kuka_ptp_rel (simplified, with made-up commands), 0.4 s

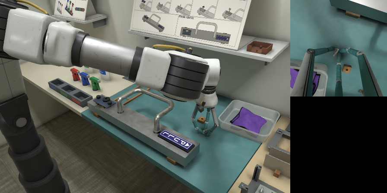R joints 61 57 -87 88 74 -68 -39, 558 -416 15, 0 0 -100, 30 95 0, 11, tips 0 -21 201, 6 5 200, -6 5 200. Torso joints 452. Base. Camera -146 -763 672, 61 59 -52, 66 -75 -8

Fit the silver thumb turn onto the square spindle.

PTP_REL {A1 0.80, A2 0.90, A3 0.50, A4 1.53, A5 0.31, A6 -1.31, A7 0.34}
GRIP(0.2)
